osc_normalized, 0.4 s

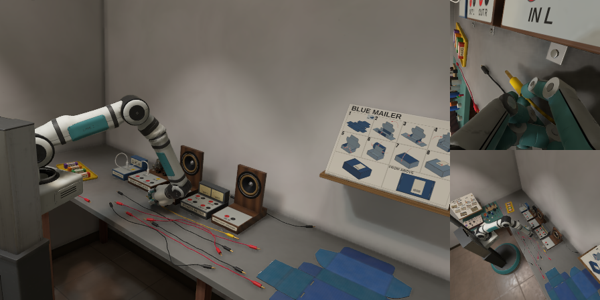R 561 -177 27, 35 74 -57, -73 -17 -67, 21, tips 0 23 110, 7 -4 143, -16 -18 82, -7 6 144, -16 -5 147. Base. Camera -771 -934 787, 91 29 -30, 33 -94 9

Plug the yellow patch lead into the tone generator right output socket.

[0.088, 0.399, 0.147, -0.097, -0.013, 0.131, 0.75, 0.000, 0.000, 0.000, 0.000, 0.000, 0.000, 0.000, 0.000, 0.000, 0.000, 0.000, 0.000, 0.000, 0.000, 0.000, 0.000, 0.000, 0.000]
